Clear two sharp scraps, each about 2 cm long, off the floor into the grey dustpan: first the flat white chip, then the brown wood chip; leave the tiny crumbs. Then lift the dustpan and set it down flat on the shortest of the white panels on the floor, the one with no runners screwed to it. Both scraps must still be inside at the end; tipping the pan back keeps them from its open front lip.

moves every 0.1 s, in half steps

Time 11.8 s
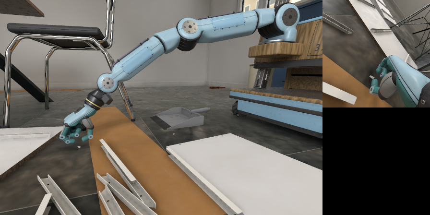C512 R427563390495600505415499447009t518529606i518564608m506543574r490540566l479539560e528462435

R492538496
R497528497
hold
hold
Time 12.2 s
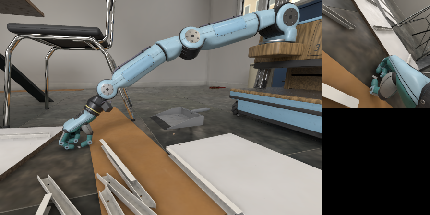C512 R426567390493600506416498446009t518529606i518563607m506543574r490540566l479539560e531471433

R501504502
Rt500501501
hold
R503504501
Ri500502501
Rt500501501
Rt499501501
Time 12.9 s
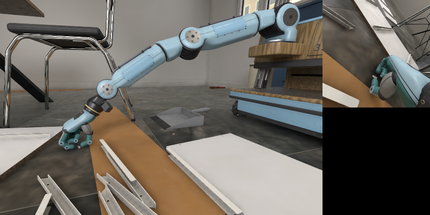C512 R426567390493600506416498446009t518530606i518564607m506543574r490540566l479539560e531471432

R503504501i499502502
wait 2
Rt500502500i500499501
Rt500505500i500496501
Ri500495500
hold
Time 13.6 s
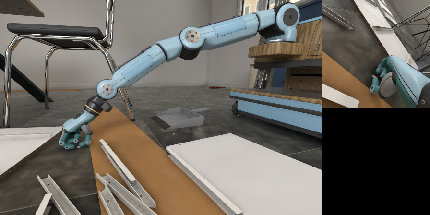C512 R426567390493600506416497446004t517533606i518561608m506543574r490540566l479539560e531472432

Ri500495500
Rt500501500
Rt500502500i500496500
Rt500503500i500496500
